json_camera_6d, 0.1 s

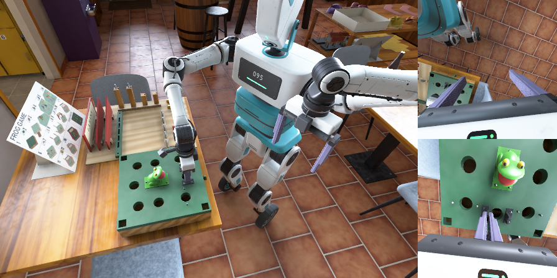R -90 162 980, -2 69 73, -23 -71 66, 5. L 254 41 685, -2 69 73, 65 56 -51, 128. Base. Camera 939, 2 -69 -73
{"right": {"position": [-0.090, 0.162, 0.980], "rotation": [-0.973, 0.155, -0.173, -0.231, -0.711, 0.664], "gripper": 0.005}, "left": {"position": [0.254, 0.041, 0.685], "rotation": [0.760, -0.461, 0.459, 0.650, 0.564, -0.510], "gripper": 0.128}, "base": [0.000, 0.000, 0.000]}

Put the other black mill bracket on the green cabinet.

{"right": {"position": [-0.091, 0.166, 0.984], "rotation": [-0.973, 0.155, -0.173, -0.231, -0.710, 0.665], "gripper": 0.000}, "left": {"position": [0.254, 0.041, 0.685], "rotation": [0.760, -0.461, 0.459, 0.650, 0.563, -0.510], "gripper": 0.128}, "base": [0.000, 0.000, 0.000]}
